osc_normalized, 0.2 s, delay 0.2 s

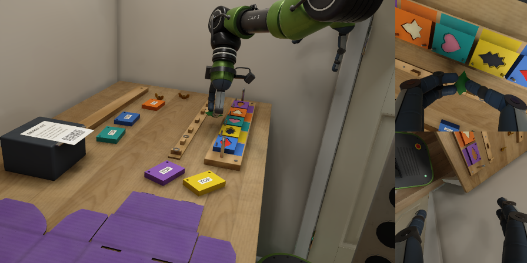R 230 -225 207, 41 0 -91, 91 0 41, 126, tips 0 -75 146, 12 74 147, -12 74 147. L 357 120 51, 12 -10 -99, -60 79 -15, 12, tips 0 15 129, 12 -13 131, -12 -14 131. Base. Camera -105 880 373, 52 -76 -39, -80 -59 9

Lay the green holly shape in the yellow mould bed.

[0.000, 0.000, 0.000, 0.000, 0.000, 0.000, -1.00, 0.000, 0.000, 0.000, 0.000, 0.000, 0.000, 0.000, 0.000, 0.000, -0.055, 0.014, 0.005, -0.025, 0.040, 0.416, 0.83, 0.000, 0.000, 0.000, 0.000, 0.000, 0.000, 0.000, 0.000, 0.000, 0.000, 0.000, 0.000]
